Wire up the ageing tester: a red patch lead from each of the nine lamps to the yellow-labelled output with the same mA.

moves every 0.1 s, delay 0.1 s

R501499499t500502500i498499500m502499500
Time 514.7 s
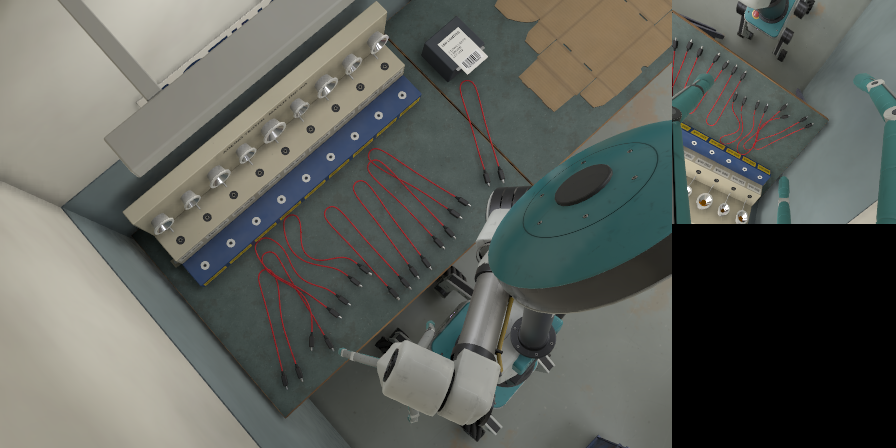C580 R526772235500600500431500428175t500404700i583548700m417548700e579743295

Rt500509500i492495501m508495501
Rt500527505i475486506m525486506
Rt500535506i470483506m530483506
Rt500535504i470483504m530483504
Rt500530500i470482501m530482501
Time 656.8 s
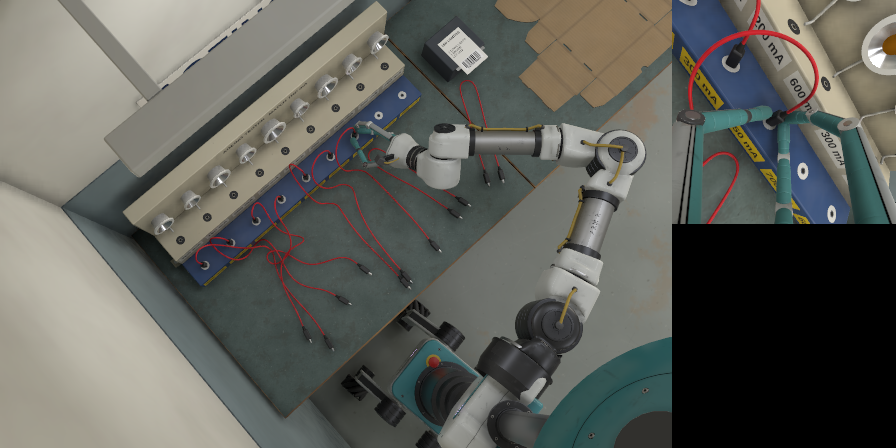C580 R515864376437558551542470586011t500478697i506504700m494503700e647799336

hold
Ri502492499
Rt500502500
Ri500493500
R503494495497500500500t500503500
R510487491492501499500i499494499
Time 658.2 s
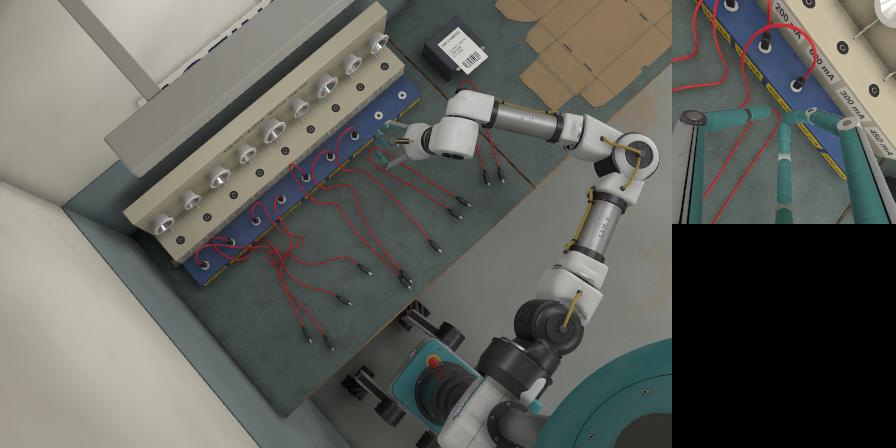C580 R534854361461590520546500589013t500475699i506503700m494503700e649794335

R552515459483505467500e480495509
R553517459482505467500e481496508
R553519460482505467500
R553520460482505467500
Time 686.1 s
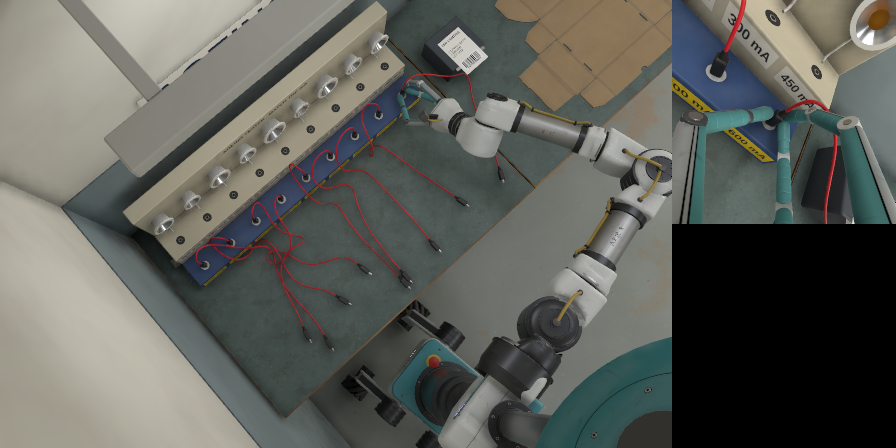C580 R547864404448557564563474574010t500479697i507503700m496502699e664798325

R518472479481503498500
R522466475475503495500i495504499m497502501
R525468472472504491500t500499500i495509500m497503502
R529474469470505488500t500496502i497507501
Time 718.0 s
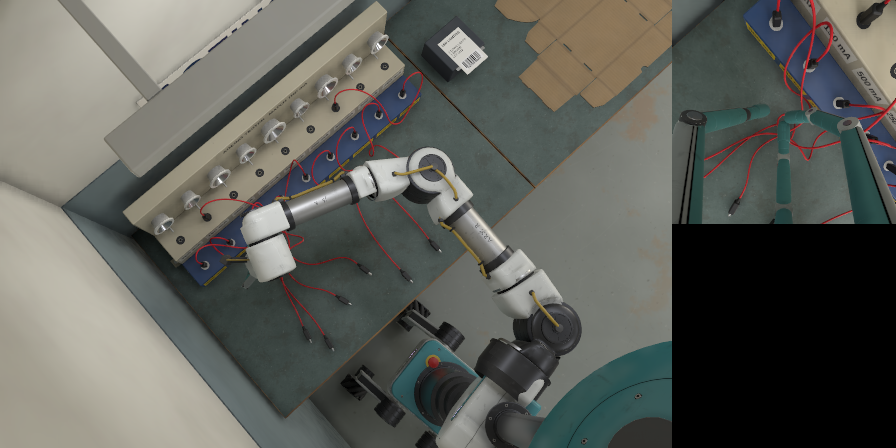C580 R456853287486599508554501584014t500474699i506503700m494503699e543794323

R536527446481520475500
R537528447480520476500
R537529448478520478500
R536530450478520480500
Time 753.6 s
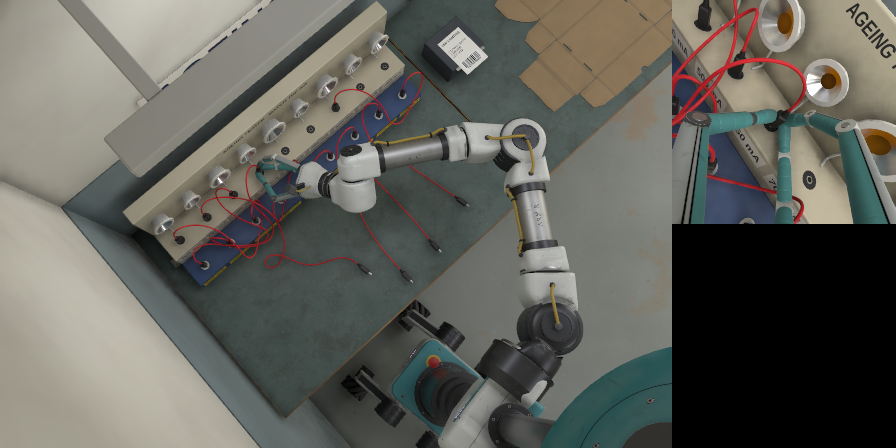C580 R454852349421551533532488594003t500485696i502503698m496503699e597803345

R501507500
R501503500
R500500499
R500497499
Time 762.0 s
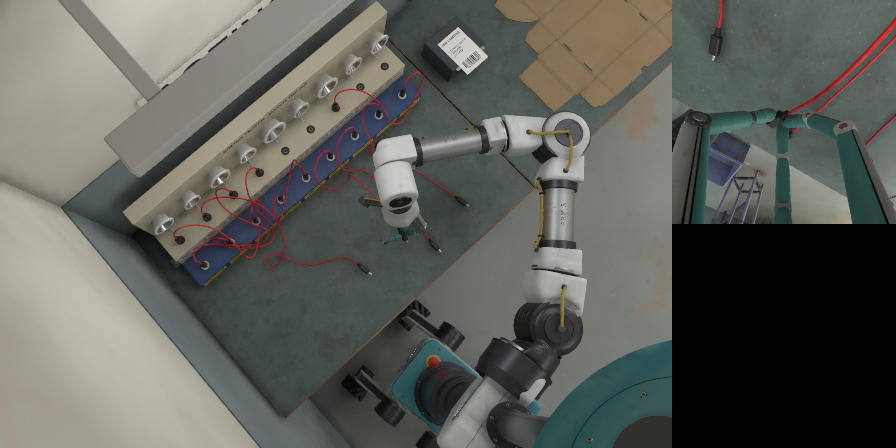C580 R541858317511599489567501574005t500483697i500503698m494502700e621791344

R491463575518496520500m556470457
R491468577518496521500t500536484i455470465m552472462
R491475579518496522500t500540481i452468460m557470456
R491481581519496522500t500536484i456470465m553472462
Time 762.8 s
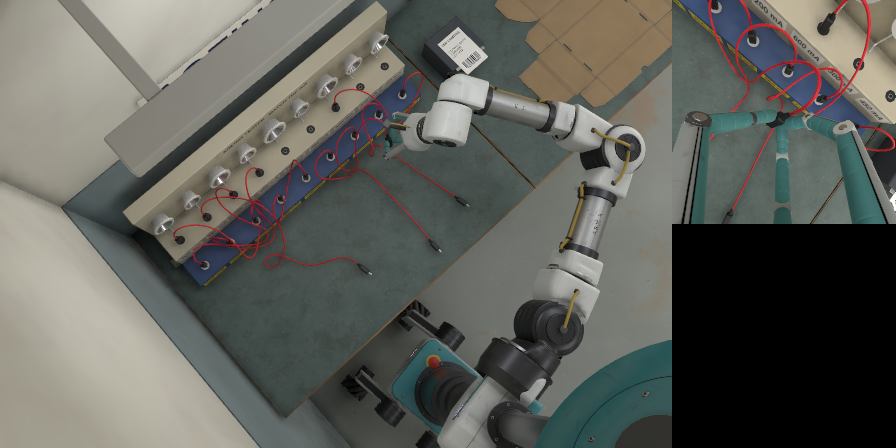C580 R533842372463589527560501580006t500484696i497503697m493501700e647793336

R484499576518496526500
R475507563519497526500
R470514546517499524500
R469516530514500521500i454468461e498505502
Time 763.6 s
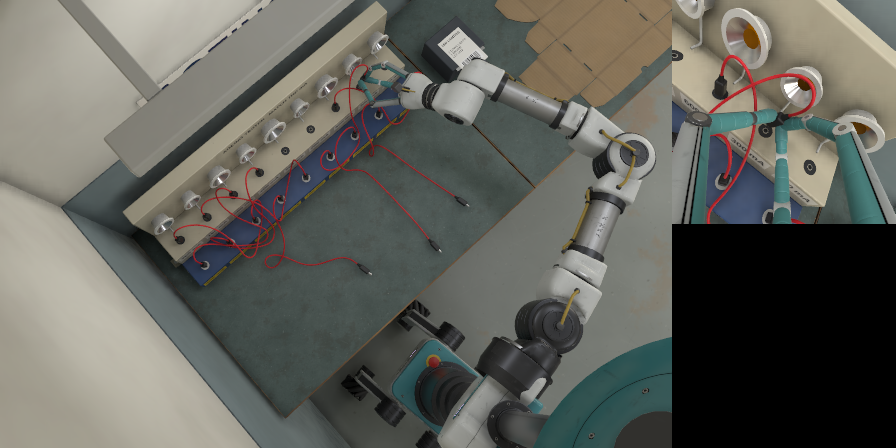C580 R518844405431554548556499583007t500484696i496503697m492501700e650797334

R499500498500500501500
R499499498
hold
hold
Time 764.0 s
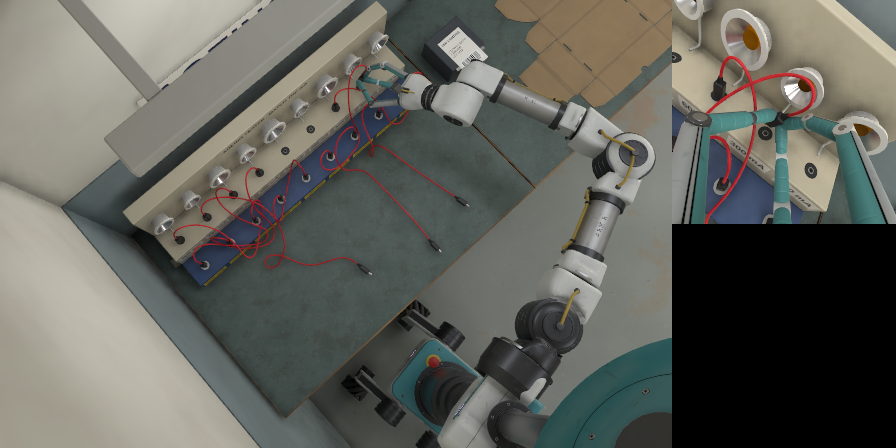C580 R518845405430553548556500583007t500484697i497503697m492501701e650797334

R500499497501500499500
R499499497503500497500
R499499497504500496500
R499499496504500495500
R499499497504500495500
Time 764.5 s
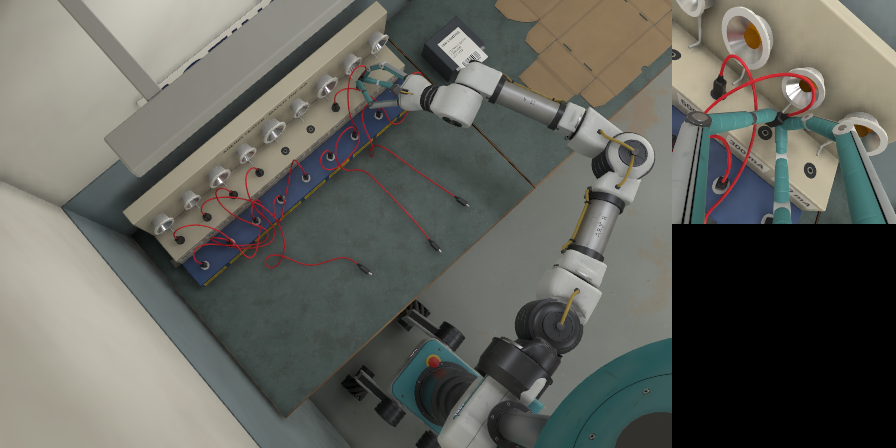C580 R518845405432554549556496582007t500484697i497503697m492501701e650797334

R499499497504500495500
R499499497505500496500
R499499497505500496500
R500499497505500495500t500528489
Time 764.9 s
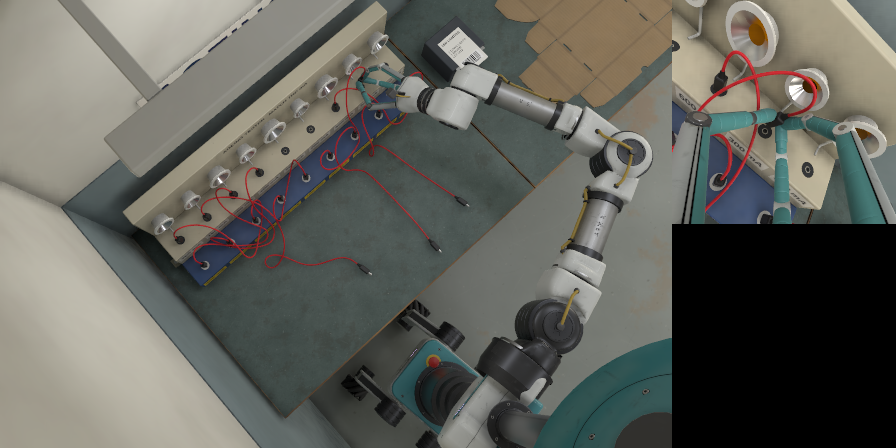C580 R518845405434555552556489582007t500484697i497503697m492501701e649797335

R499499497504500495500
R499499497504500495500
R499499497504500496500
R500500497505500495500
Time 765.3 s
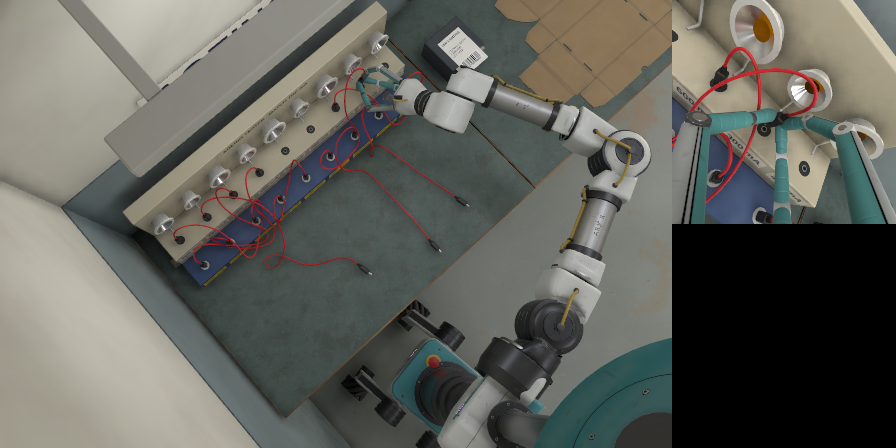C580 R518845404437556554555482582007t500484697i497503697m492501701e647796336

R500500497505500495500
R499500497504500495500
R499499498504500496500
R499499498504500496500
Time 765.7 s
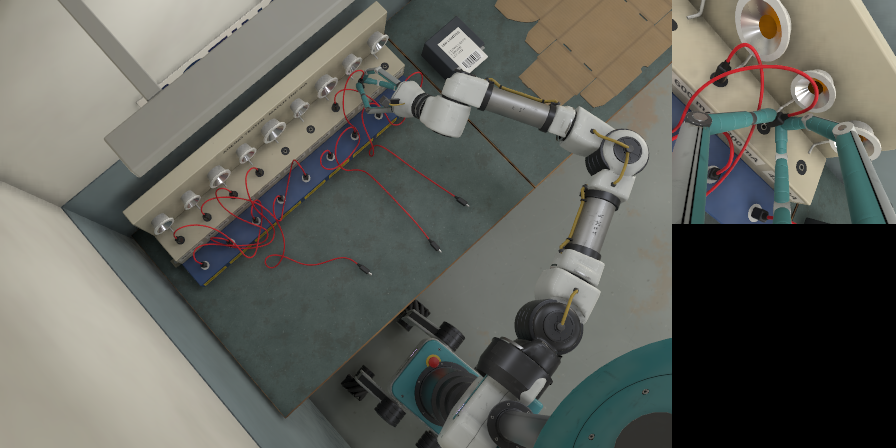C580 R518846404440556557554475581007t500484697i497503697m492501701e646796336

R500499497505501496500
R499499497505501495500
R499500496504500496500
R499501497503500497500
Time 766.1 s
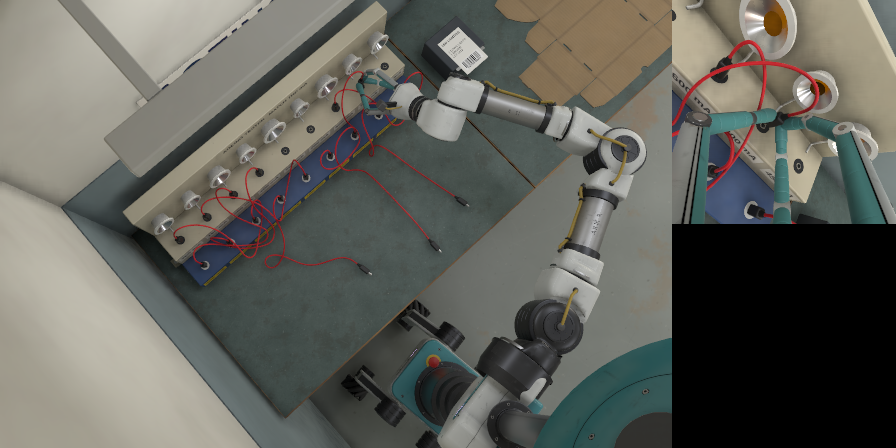C580 R518846404443556560553469579007t500484697i497503697m492501701e645796337

R500503498502500498500
R500504498
R500505498
R500506498501500499500
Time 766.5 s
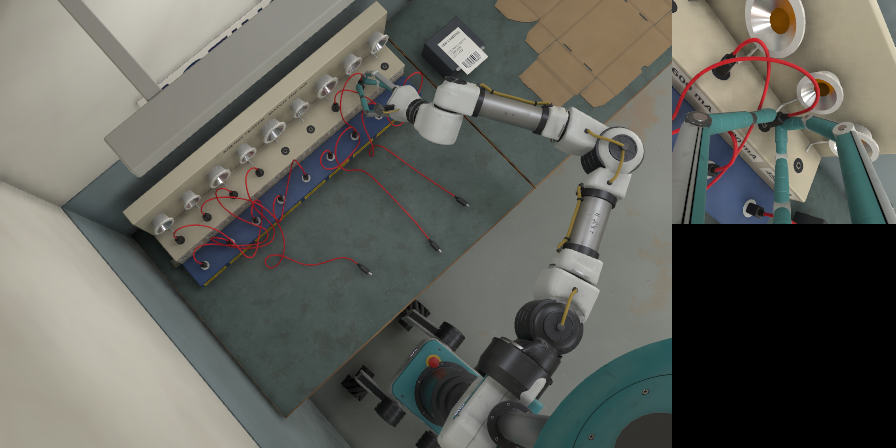C580 R518848404445556561552466578007t500484697i497503697m492501701e644796337

R500506498
R500508498501500499500t500530488i464474474m547476470
R500510498501500499500t500535485i460471469m552474464
Rt500539482i455469463m556471458
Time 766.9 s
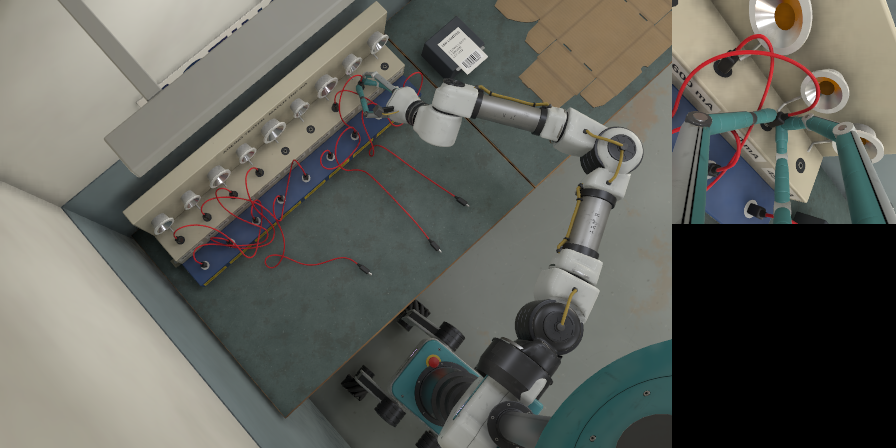C580 R518849404445556562552464578006t500484697i497504697m492501701e644797337

Rt500540481i453468461m558470456
hold
Ri454467461
hold
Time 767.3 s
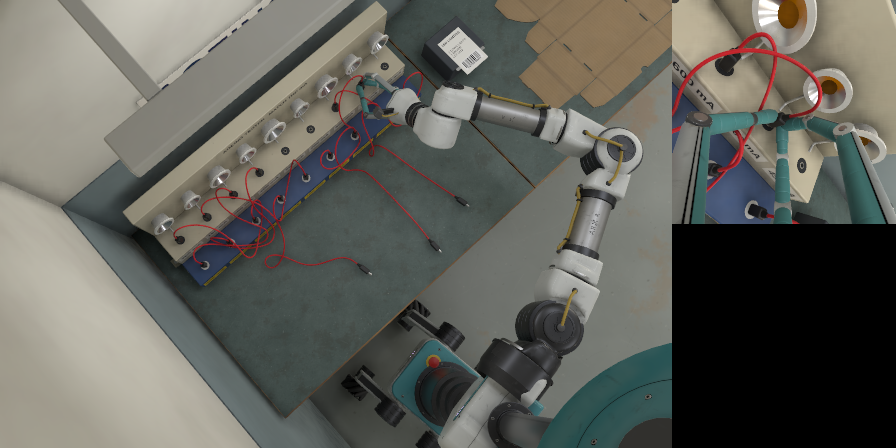C580 R518849404445555563552464578006t500485696i496504697m492502701e644797337

hold
R500507499499500498500
R499508499499500497500
R499510500
R500512500499500497500
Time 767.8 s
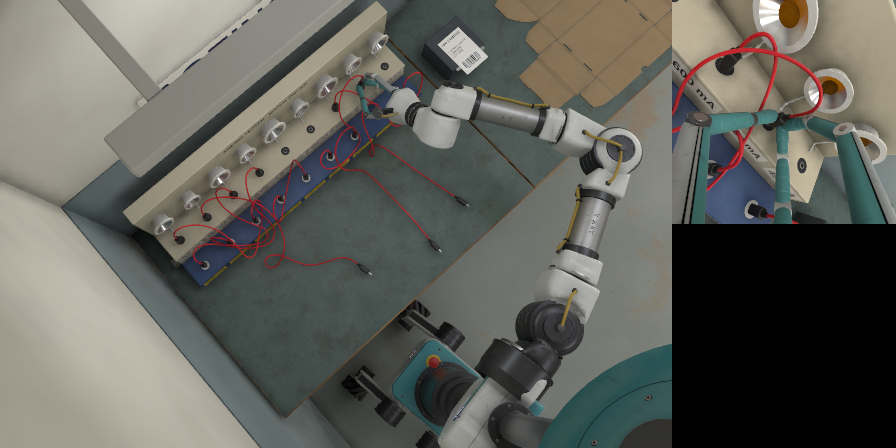C580 R518850404445556562551463578006t500486696i496505697m492502701e643797338

R500514500
R501515500
R500512499
R501511499
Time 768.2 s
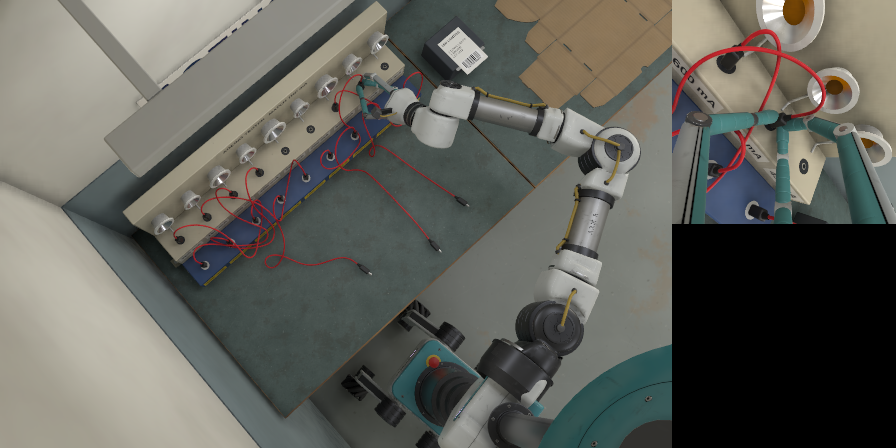C580 R517851404446556562551463578006t500486695i496505697m492503701e642797338

R501507499
R501503498
R501499498499501500500
R500496498
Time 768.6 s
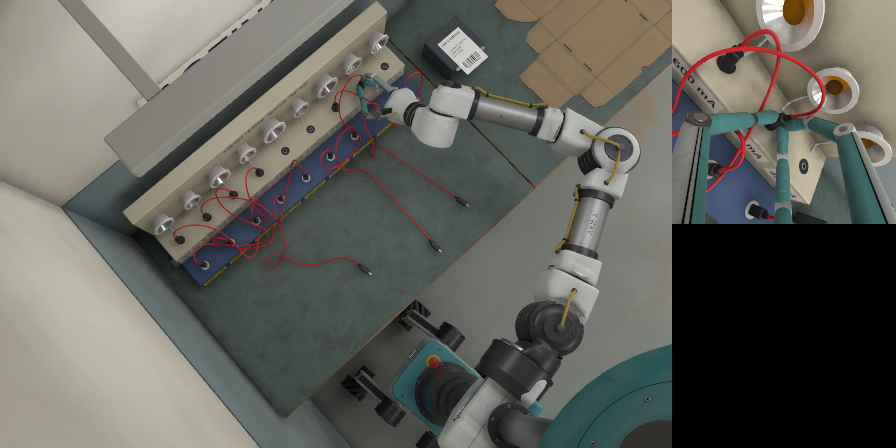C580 R517851404446557562551463578006t500486695i496505697m492502701e642797338

R500496498499500501500
hold
hold
R500497497500500500500
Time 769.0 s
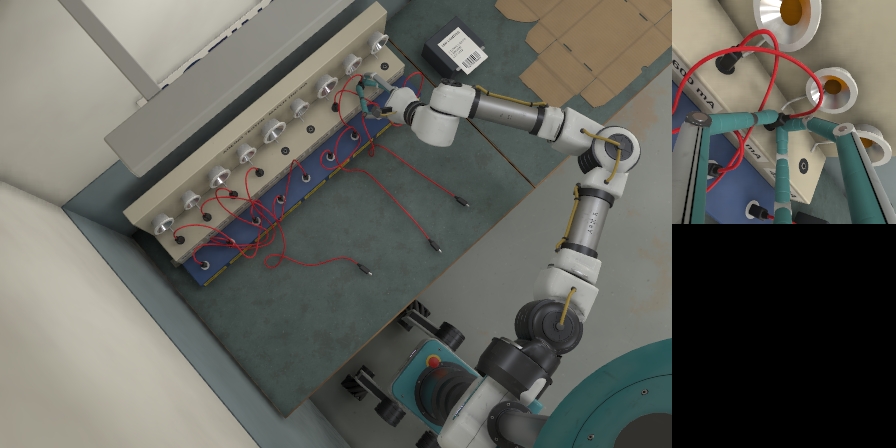C580 R517851404446557562551464578007t500486695i496505697m492502701e643797338

hold
hold
Rt500492500i510498502m503501498
Rt500488500
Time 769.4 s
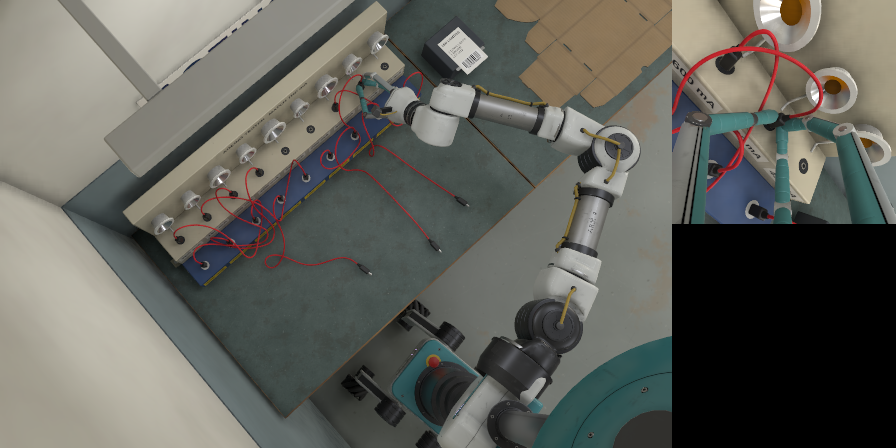C580 R518850404446557562551464578008t500484695i496505698m491502701e643797338

Rt500486500
Rt500492501i504498501m503501499
Rt500503501i505496501
Rt500508501i506493501
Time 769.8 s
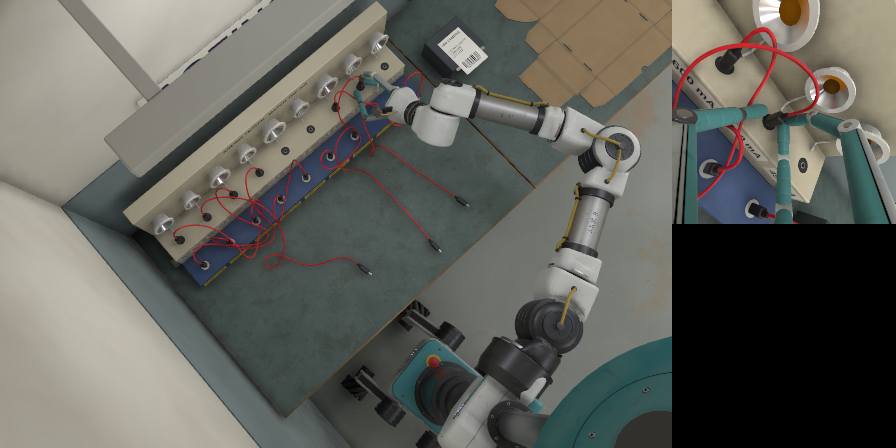C580 R518850404446557562551464578015t500473696i504506700m493504700e643797338

Rt500507500i507491500
Ri507489500m501499500
Ri506488499
Rt500502500
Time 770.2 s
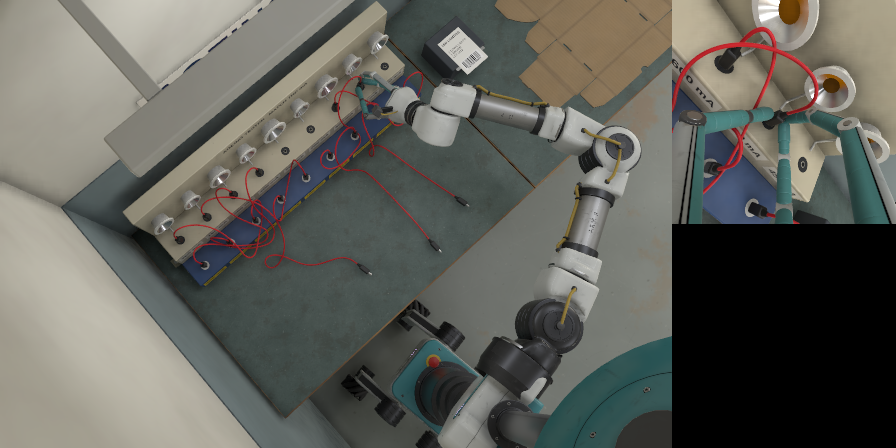C580 R518850404446557562551464578010t500480696i506503699m494503700e643797338

Rt500503499i504488498
Rt500504499i503489498
Rt500505499
Rt500506499i502489498
R501495494497500500500
R507488490492501500500
R513480486485502500500
R518471481478503498500
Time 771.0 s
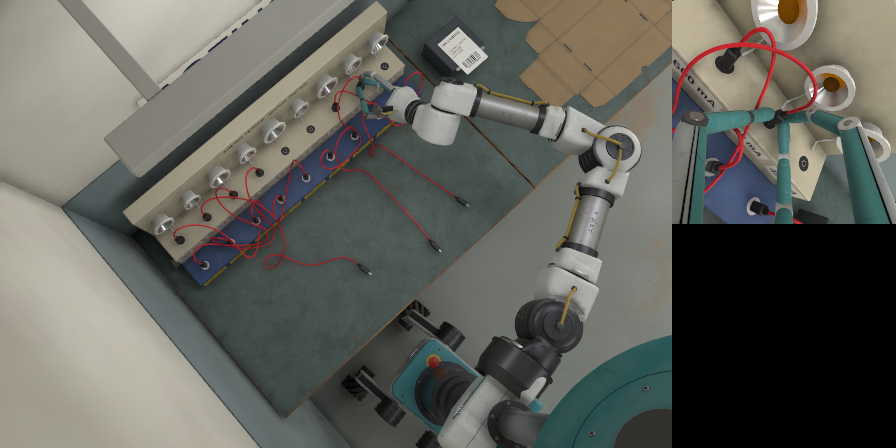C580 R519849403447560559552468579010t500482696i509502700m494504700e644796337

R521469477472504495500t500497500i495502499
R523470475468503492500t500493502i495509501
R529480468469502488500t500492503i498508502
R538495460472501483500t500494503i500502501
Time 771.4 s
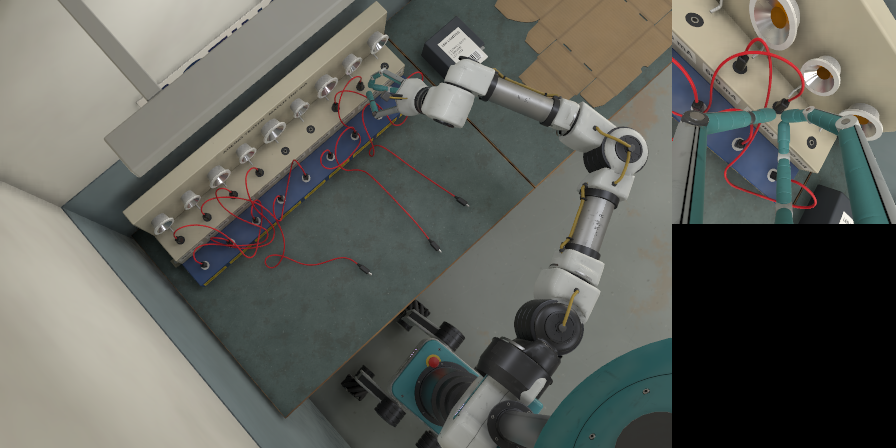C580 R526841395453578540555490583009t500479697i505503699m494503700e644793337

R545511452477501477500t500496502e498494501
R549522449480501474500
R550527447482500472500t500499500
R551530447482500472500t500499500
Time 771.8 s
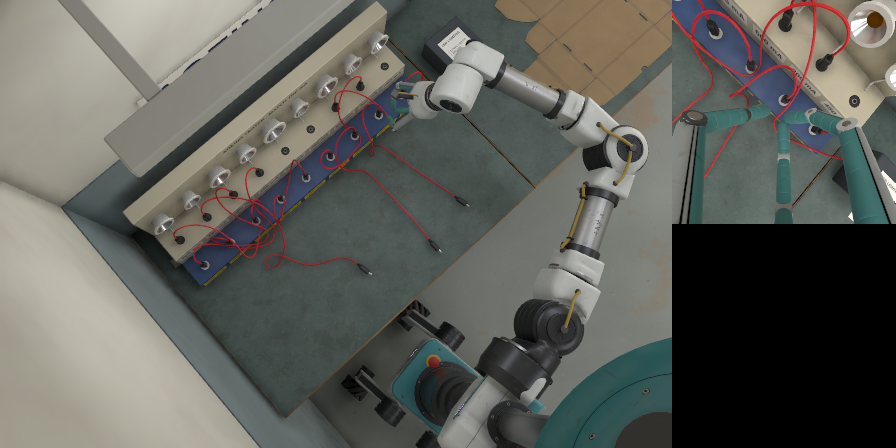C580 R541846378473595517555500584013t500474699i506504700m494503700e644792337

R551531447482500472500
R551532448483500472500
R551533448483500471500
R550534448483500472500e493506503
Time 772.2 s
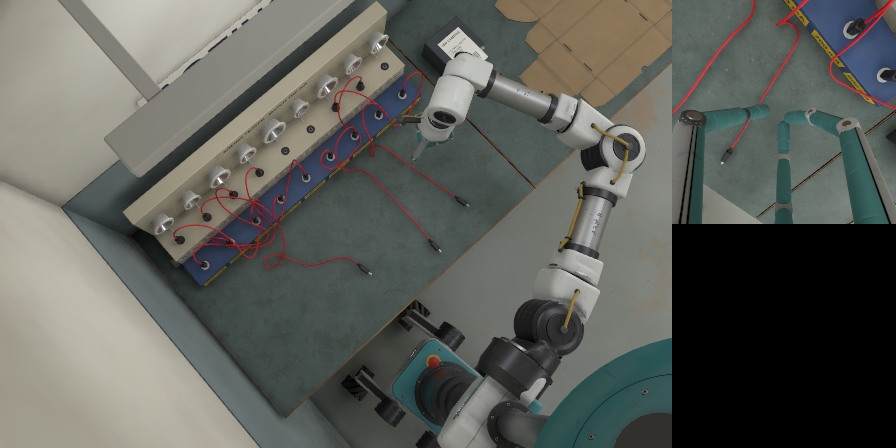C580 R560857360503600497555501584014t500474699i506504700m494503700e642794338

R548534449483500473500
R546534452484500475500
R540530459486500478500
R532525467489500482500
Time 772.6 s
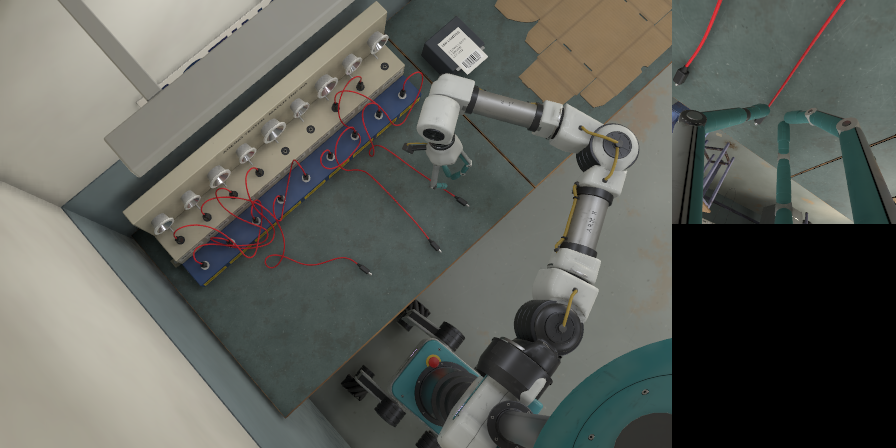C580 R577868342532592479555500584014t500474699i506504700m494503700e641796339

R521517477493500488500
R512509486
hold
hold
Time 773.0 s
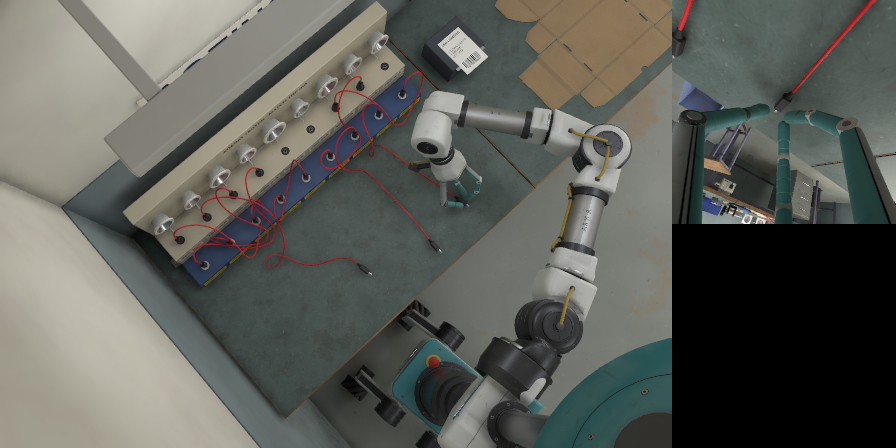C580 R585873335544585471555500584014t500474699i506504700m494503700e640798339

R500499499
hold
R499499500
R497505502500502500500
R494510504500503499500
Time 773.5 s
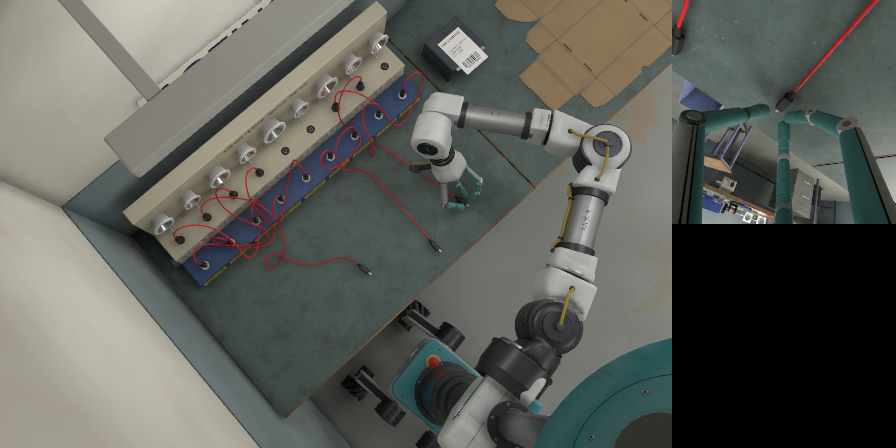C580 R585873335544585471555500584014t500474699i506504700m494503700e639798339

R494514504
R496513503
R498509501
hold
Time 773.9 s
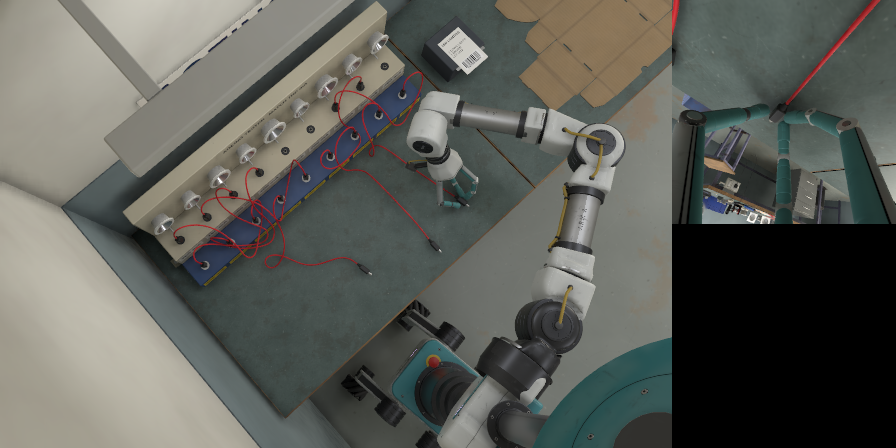C580 R583878336544584470557500582014t500474699i505504700m494503700e637800340

Ri501500500
Ri504499500
Ri506499501
Ri508499502
Rt500504500i498498501m505498499
hold
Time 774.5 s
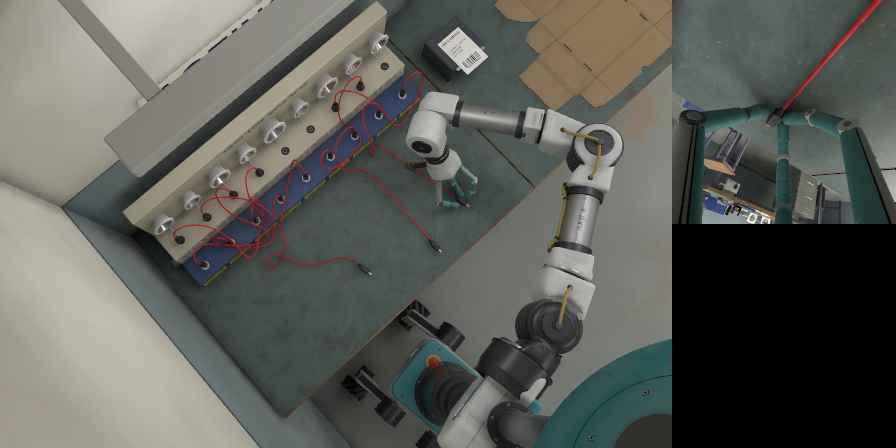C580 R583879336544585470557500582013t500474699i504503698m493503700e637800340

Rt500504500
Rt500504500
Rt500505500
Rt500501500i500499500m504499499
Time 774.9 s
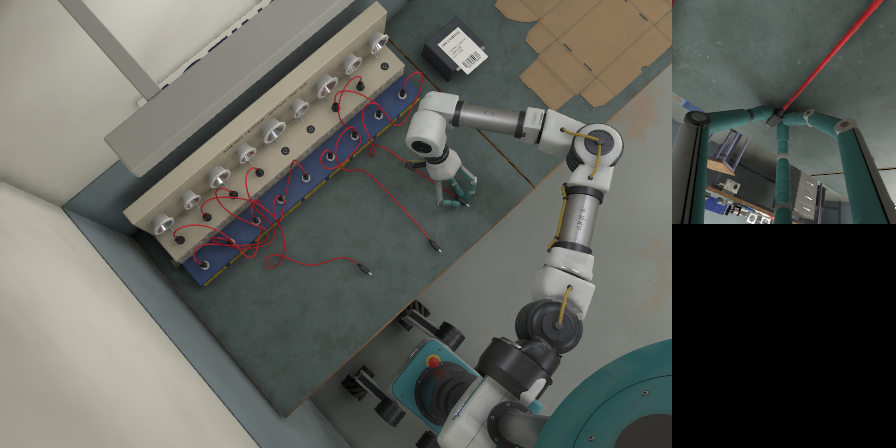C580 R583878336544585470557500582009t500479700i503503699m493502701e637800340

R501495498501500502500t500517494i480487489m524488488
R501485497503500505500t500533486i461476474m543476472
R492474499506500509500t500538482i454473467m549473465
R476465501508499513500t500530488i462477475m541478474
R458461505511498516500e498486501
